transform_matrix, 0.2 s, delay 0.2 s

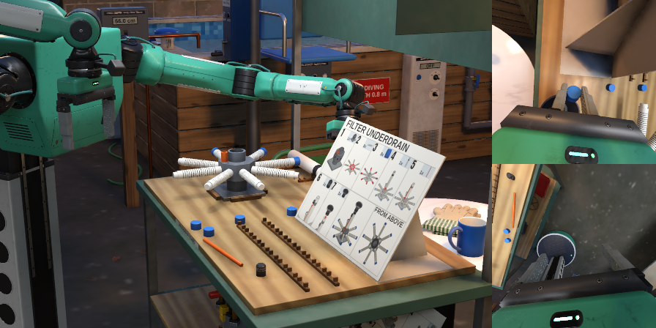R 459 -350 355, 0 0 -100, 0 -100 0, 110. L 716 393 134, 16 -41 -90, -70 -69 18, 27. Base. Camera 1386 -1408 698, -46 84 -28, 88 48 -1
right matrix: 1.000 0.000 -0.002 0.459 0.000 -1.000 0.000 -0.350 -0.002 0.000 -1.000 0.355; gripper: 0.110
left matrix: 0.691 -0.705 0.162 0.716 -0.605 -0.686 -0.405 0.393 0.397 0.182 -0.900 0.134; gripper: 0.027
base: 0.000 0.000 0.000

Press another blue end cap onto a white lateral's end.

right matrix: 1.000 0.000 -0.002 0.459 0.000 -1.000 -0.001 -0.350 -0.002 0.001 -1.000 0.355
left matrix: 0.876 -0.393 -0.280 0.633 -0.473 -0.815 -0.335 0.399 -0.096 0.426 -0.900 0.156; gripper: 0.000
